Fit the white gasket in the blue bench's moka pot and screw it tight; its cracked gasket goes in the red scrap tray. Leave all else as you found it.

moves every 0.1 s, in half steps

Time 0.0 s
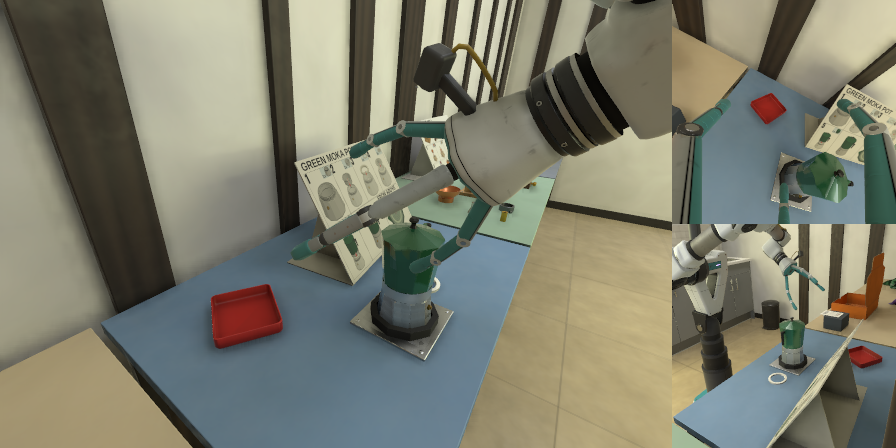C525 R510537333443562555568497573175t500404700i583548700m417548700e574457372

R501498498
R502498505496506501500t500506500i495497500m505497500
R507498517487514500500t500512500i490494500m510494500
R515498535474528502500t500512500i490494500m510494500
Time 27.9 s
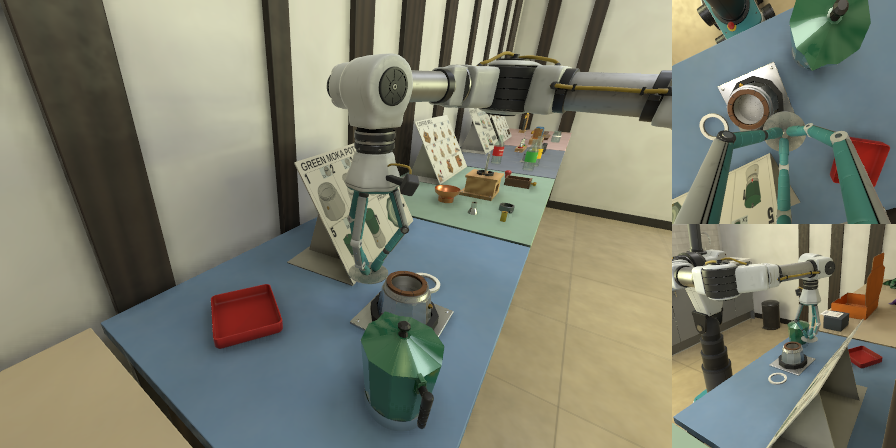C525 R514574366501600500400501497007t500491699i510505699m492505699e586501417

R386584486
R412602491
R441612494
R467602497
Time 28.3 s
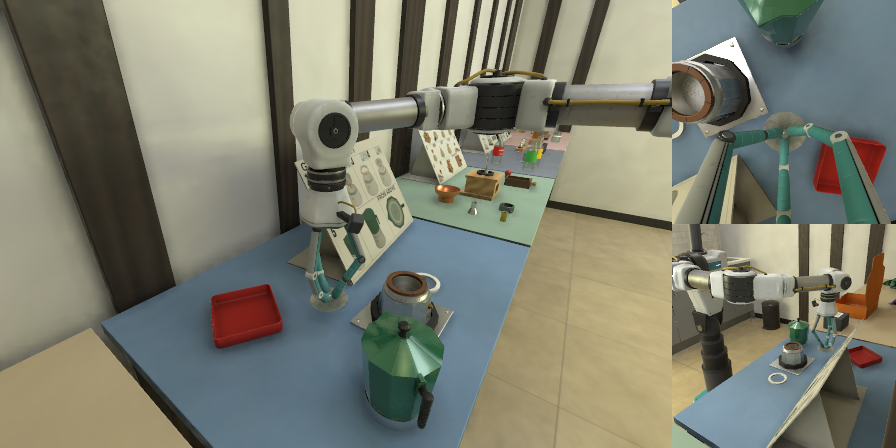C525 R498589365501600500400501498007t500491699i510505699m492505699e576509406

R486578497
R496548499
R501524498
R501508496
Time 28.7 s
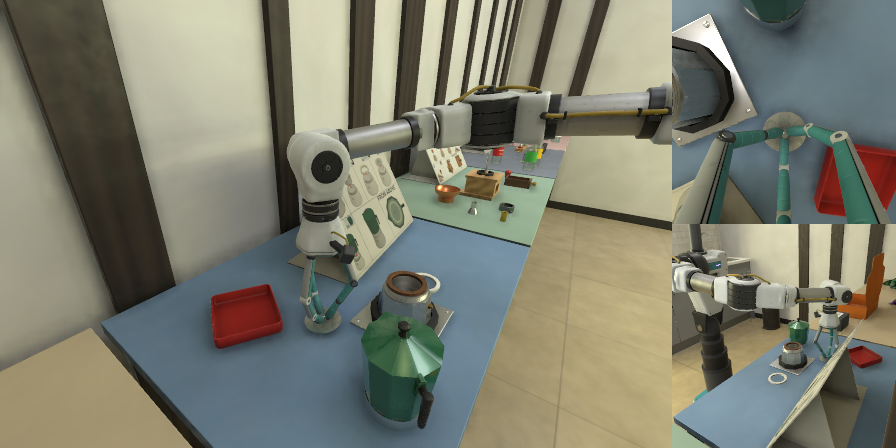C525 R496600365500600500400500497007t500491699i510505699m492505699e575515404

hold
hold
hold
R501496498t500505498i493496497m507496497
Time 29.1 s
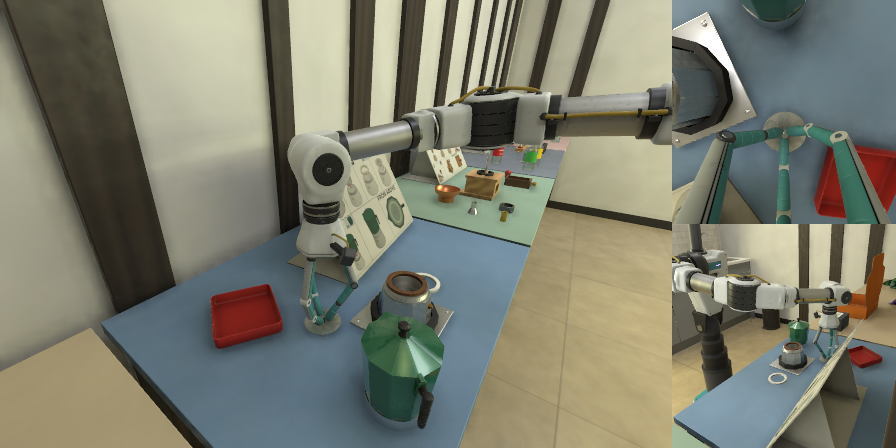C525 R496600365500600500400500497007t500491699i510505699m492505699e575515404

R501494498t500501500i500500501m500500501
R501492498t500499500i501500500m499500500
R501488498t500498500i501501500m499501500
R501468496t500498499i502501499m498501499
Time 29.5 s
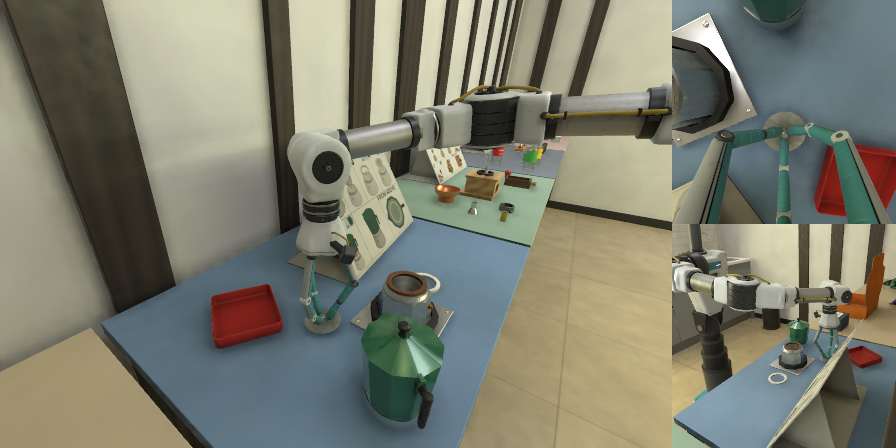C525 R496599365500600500400500497011t500489699i512506699m490506700e575515404

R503444497t500497500
R511410498500502500500t500491500i507504500m493504500
R527390501500506500500t500486500i511507500m488507500e515440524
R556390503500512500500t500483500i515509500m485509500
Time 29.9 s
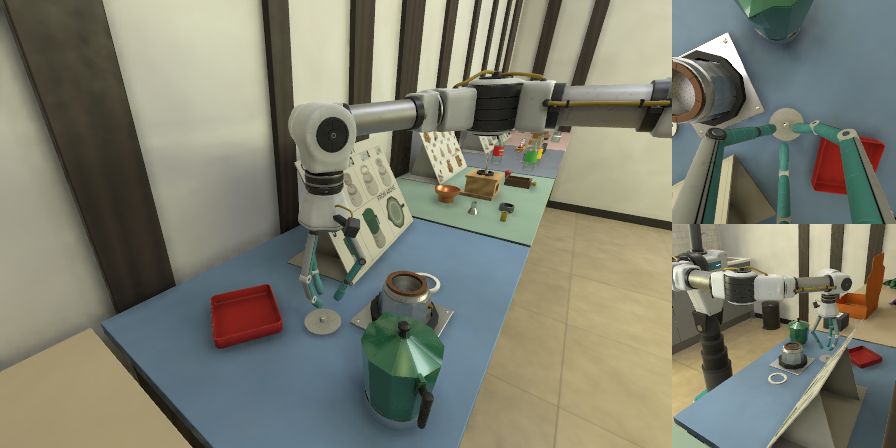C525 R498586365500600500400500499034t500477699i520512699m481511699e576509406

R585402506500518500500t500483500i516509500m484509500
R611430509500524500500t500483500i516509500m485509500
R628454511501526498500t500483500i515509500m485509500
R638474512499528497500i510506500m489506500
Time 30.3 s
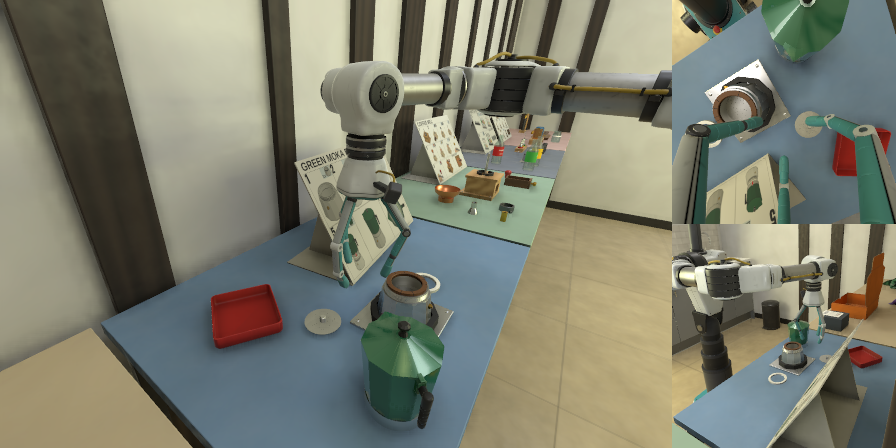C525 R515575367499600501401499512079t500454699i540523699m461523699e586501417

R636488509499528497500
R614512508499524497500
R585536504501518498500
R550546503
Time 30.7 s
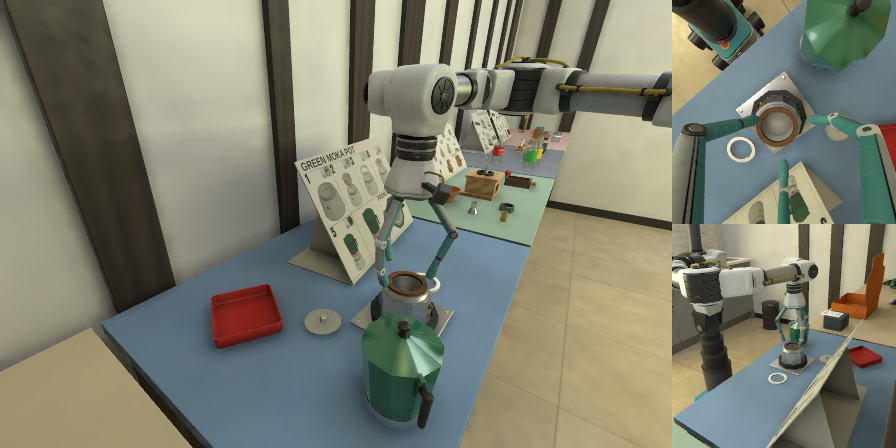C525 R532577368499600500403499524085t500451699i543525699m458524699e598502427

R523542500501506498500
R510526497
R503514497
hold
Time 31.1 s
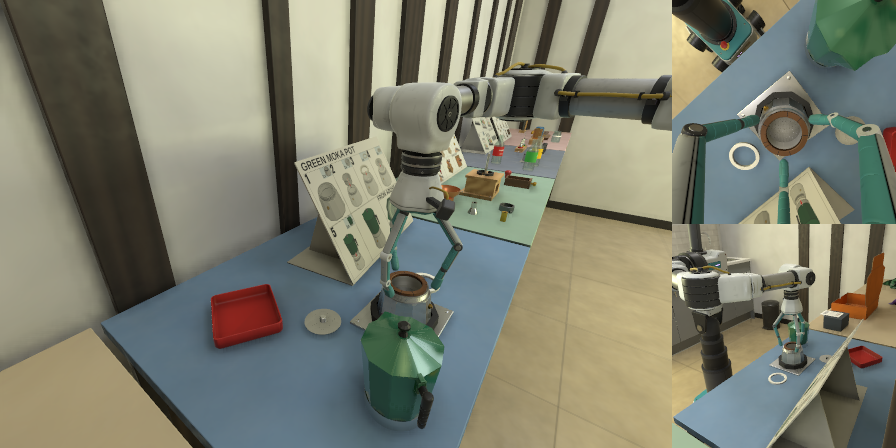C525 R534582368500600500403500526085t500451699i543525699m458524699e599504428

hold
hold
Rt500503500i498498500m503499500
Rt500505500i493496500m504498500
R499496497i496497500m504498500
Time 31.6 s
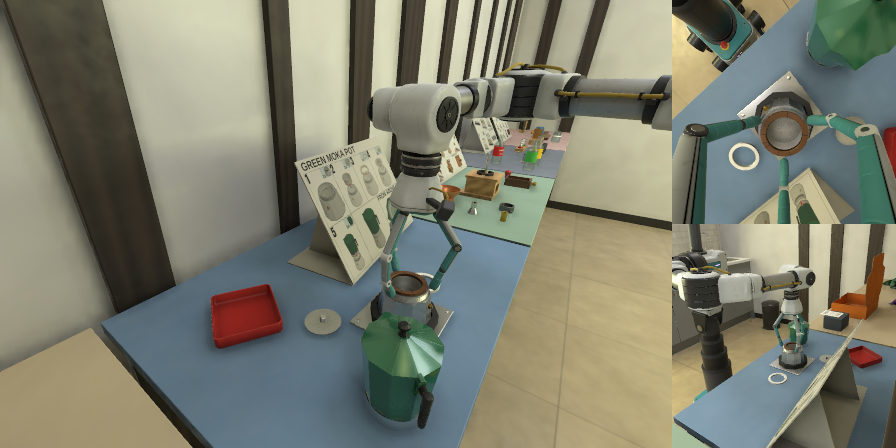C525 R534582368500600500403500526078t500455699i539522699m460523699e599505428

Rt500505500i496498500m504497500
Rt500505500i496498500m504497500
Rt500500501i499500500m501499500
R501498498t500501500i498499500m501499500
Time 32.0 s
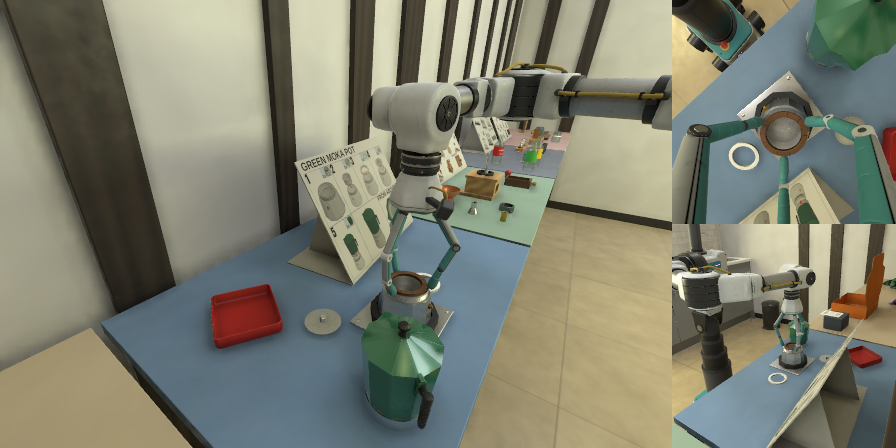C525 R534582368500600500403500526072t500457699i537521699m463521699e599504428

Rt500502500i497499500m503499500
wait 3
R501498498i498498500
R501496498
R501492498
R499486497
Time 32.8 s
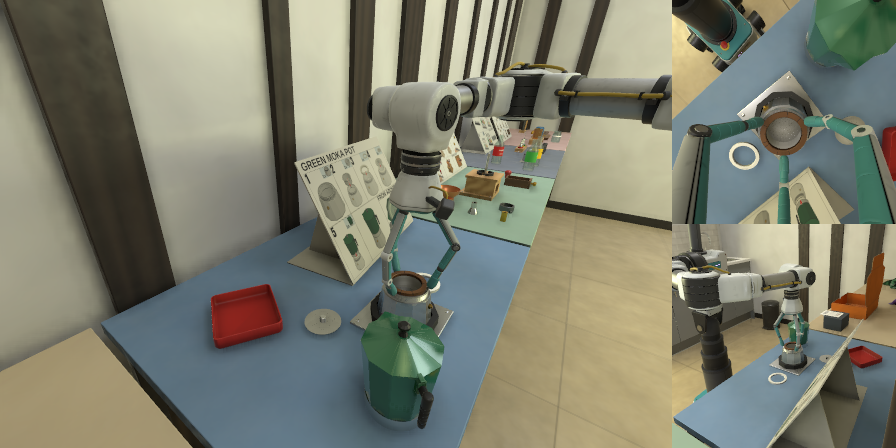C525 R534581368500600500403500526070t500458699i536520700m465521700e599504428

R495464496499500502500i498499500
R482444496501502504500e497470497
R451446496500506511500e487470489
R415464494501508515500
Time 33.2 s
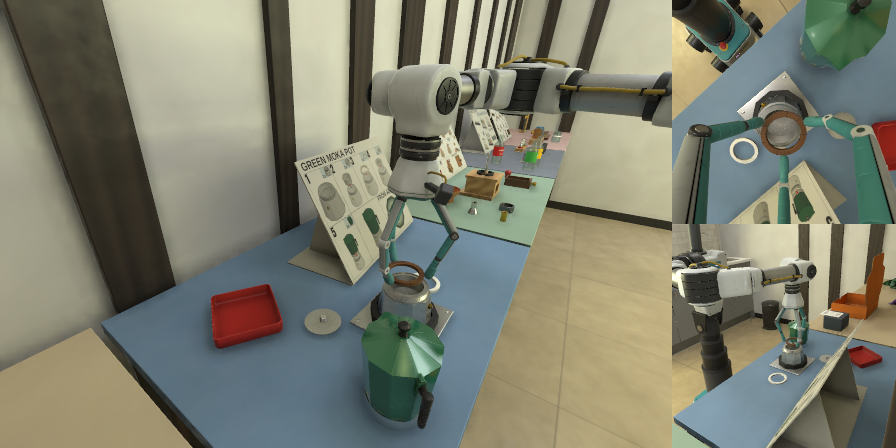C525 R531575368498600500404498527070t500459699i536520700m465521700e598501427

R387488495502510520500
R377504495501512522500
R372512496502514526500
R372514496500514525500
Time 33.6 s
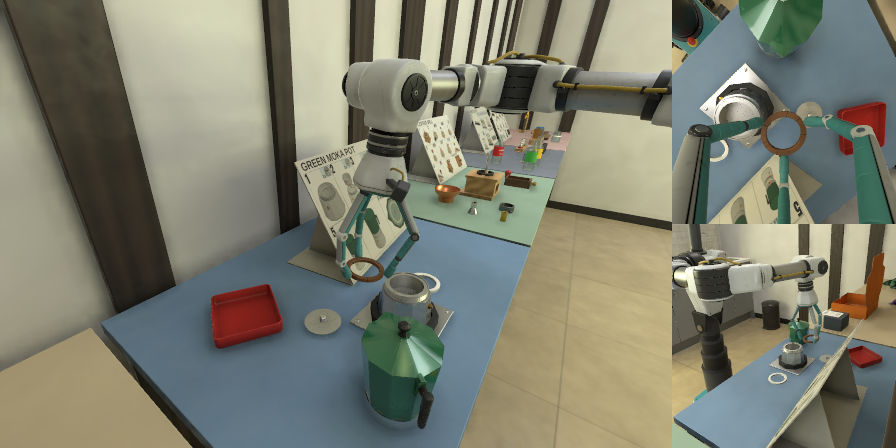C525 R512574368487599501406488533070t500459699i536520700m465521700e591501422

R370516495501514528500
R370516495499512527500
R370516495499512527500
R373516494499512527500
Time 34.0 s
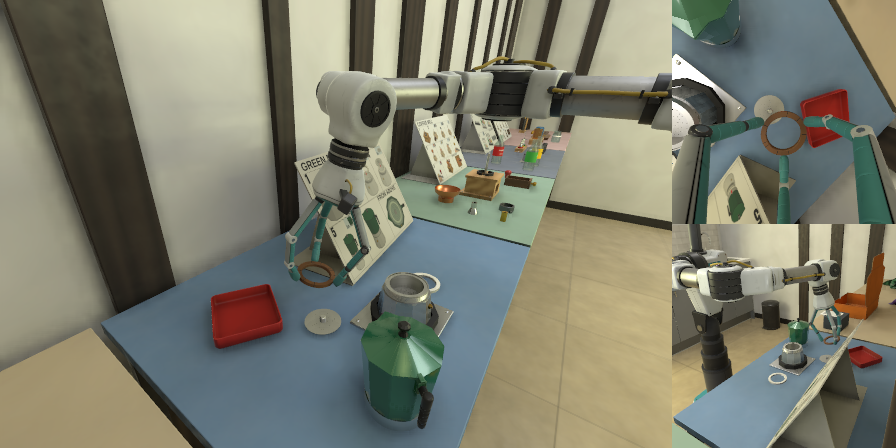C525 R490577368474597502412475539070t500459699i536520700m465521700e584504415

R372516496499512527500
R372516496499512527500
R373522494497512527500
R379528494498512525500
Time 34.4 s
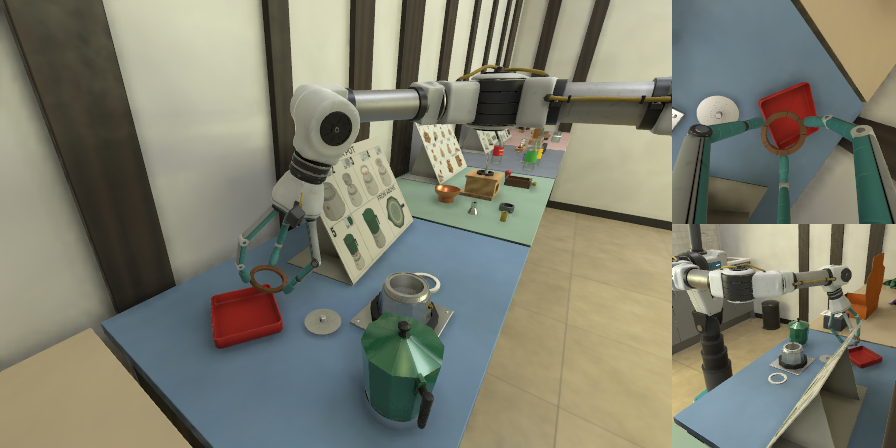C525 R471580368463593503418465545070t500459699i536520700m465521700e576507406

R406544495498508518500
R440556496500506513500
R471548498
hold
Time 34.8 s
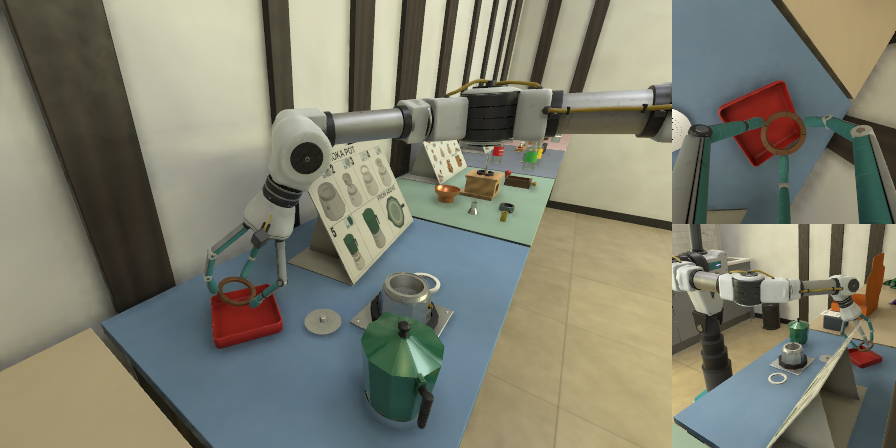C525 R456588368455589504423459549070t500459699i536520700m465521700e571513398

hold
hold
R503498499499500502500
hold
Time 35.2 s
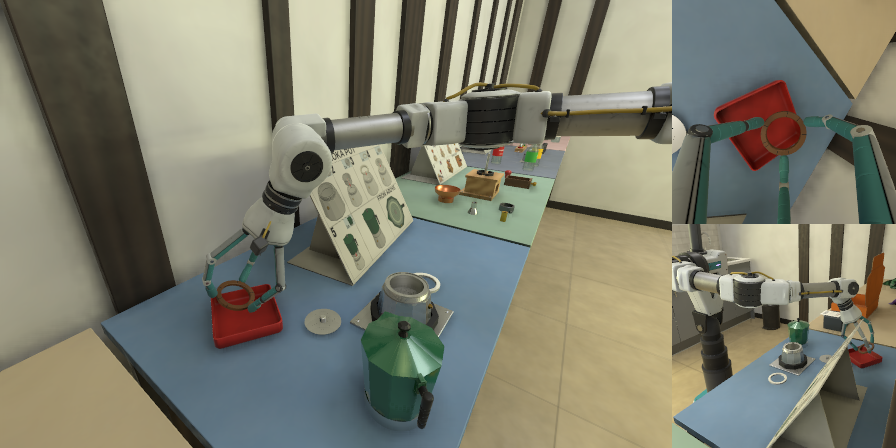C525 R455589368454588505424458549070t500459699i536520700m465521700e571514398

hold
R501498496
R503508497
R507522498
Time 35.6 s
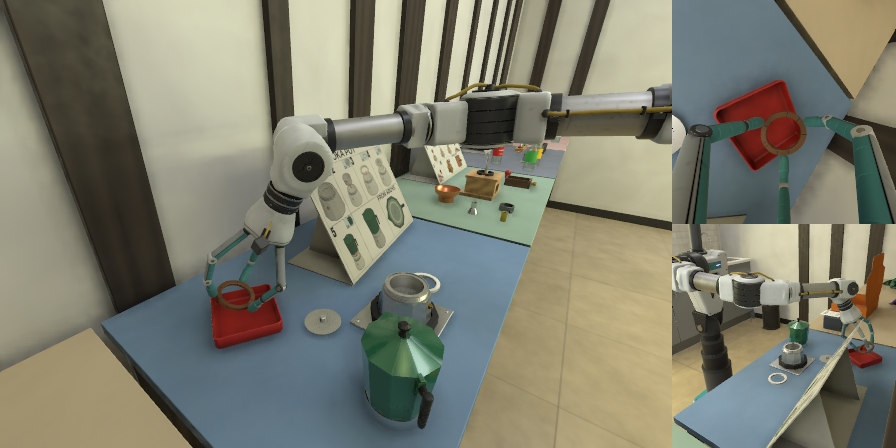C525 R455589368453588504424457549070t500459699i536520700m465521700e571514399

R510534501
R510538501
R508530501502500501500
hold
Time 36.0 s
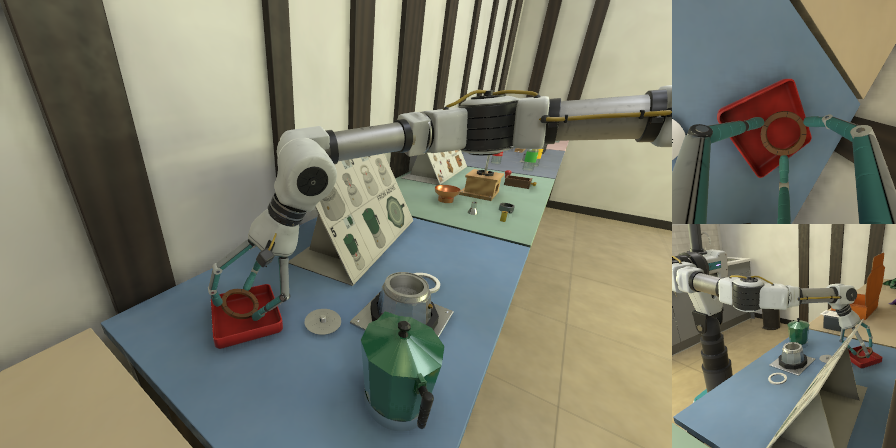C525 R456595368453588504424457549070t500459699i536520700m465521700e572517399

R504506499
hold
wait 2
R501496498m501499500
R501494498i499500500m501500500
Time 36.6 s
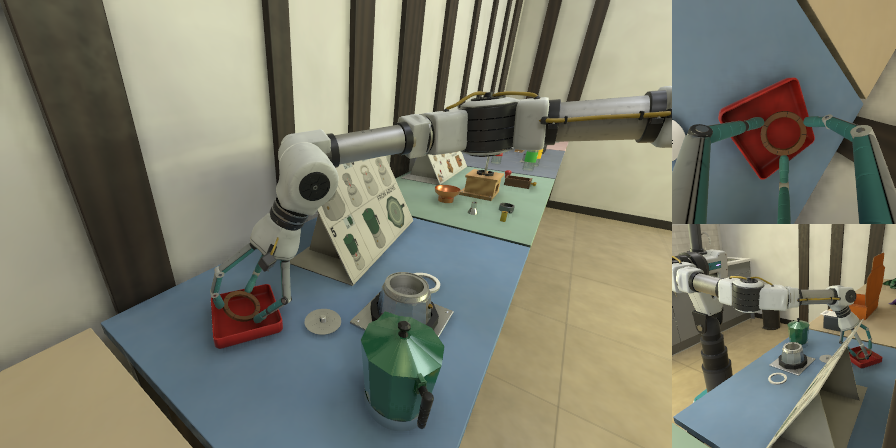C525 R457596369453588505424457549070t500459699i536520700m465521700e572517400

R501492498t500499500i501500500m499500500
R501486496t500498500i501501500m499501500
R501464496t500497500i502501500m498501500
R505438498t500497500i503502500m497502500
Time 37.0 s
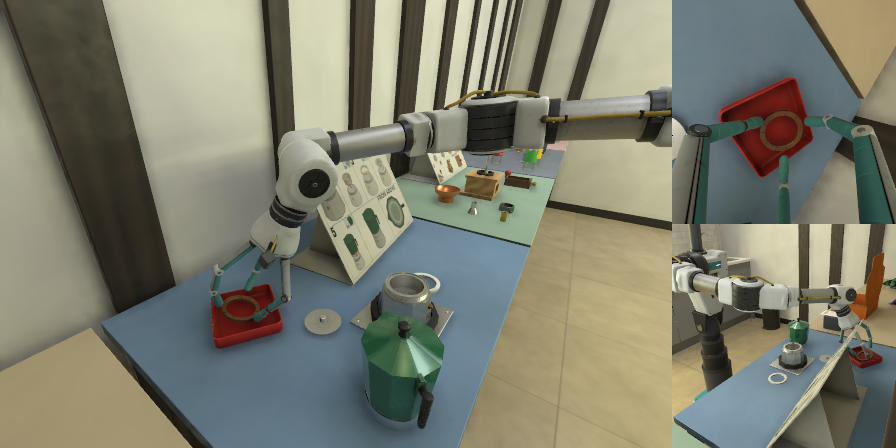C525 R457594369453588505424457549072t500457699i537521700m464521700e572516400

R522406503499504502500t500495500i505503500m495503500
R547388512500508506500
R579390521500512513500
R605404528499514516500
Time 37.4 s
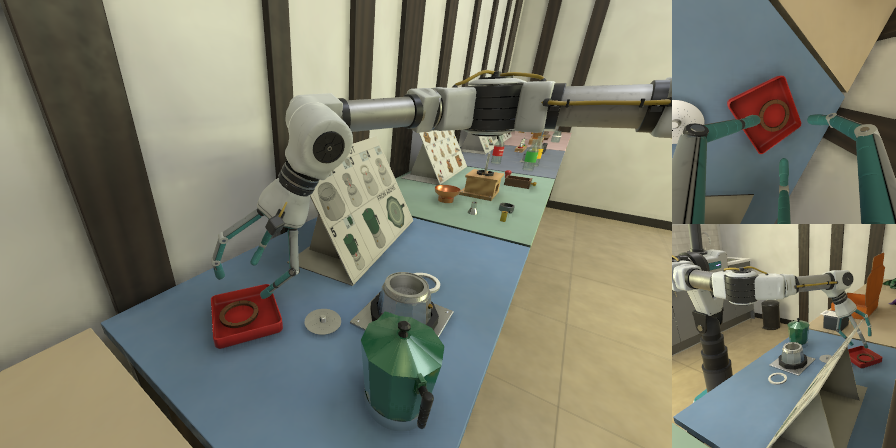C525 R462579370450587506427455552083t500452699i542524700m459524700e577508407

R624420533498516518500
R632430535498518518500
R635438537497520516500
R640446536494520511500
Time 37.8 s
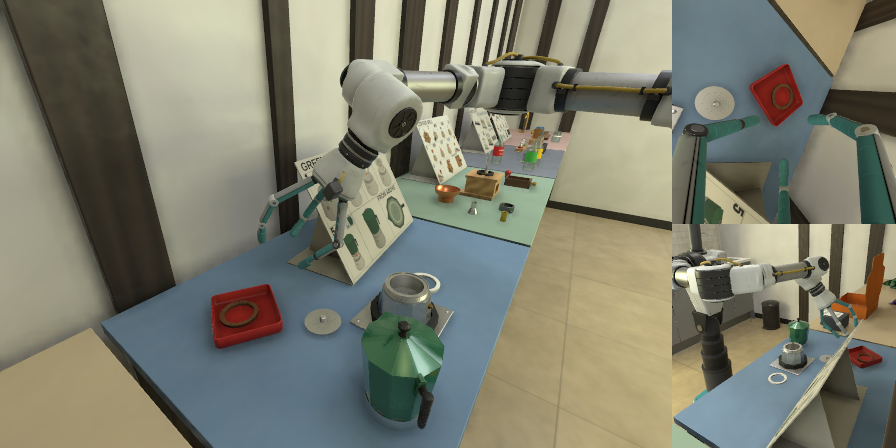C525 R482566377442581511438448559083t500452699i542524700m459524700e593500424

R639456538492520504500
R641468539489520494500
R640482541486520485500e600486552
R640496542483520475500e595490544
